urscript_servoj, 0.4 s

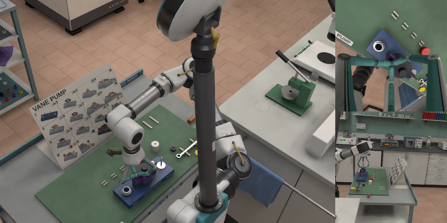R joints 129 24 -98 117 -65 88 -12, 369 -5 92, 0 -9 -100, 19 -98 9, 6, tips 0 -7 166, 9 6 168, -9 6 167. Torso joints 211. Camera -281 596 1375, 45 -53 -72, -73 -68 5
servoj([2.2480, 0.4249, -1.7075, 2.0425, -1.1404, 1.5301, -0.2030])
rq_move(246)
set_thumb([0.000, -0.007, 0.166])
set_index([0.009, 0.006, 0.168])
set_middle([-0.009, 0.006, 0.167])
set_torso([0.211])

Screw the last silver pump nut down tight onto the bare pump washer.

servoj([2.3931, 0.4076, -1.8592, 2.0499, -1.0561, 1.4058, 0.7809])
rq_move(255)
set_thumb([0.000, -0.005, 0.166])
set_index([0.003, 0.002, 0.164])
set_middle([-0.004, 0.002, 0.164])
set_torso([0.210])
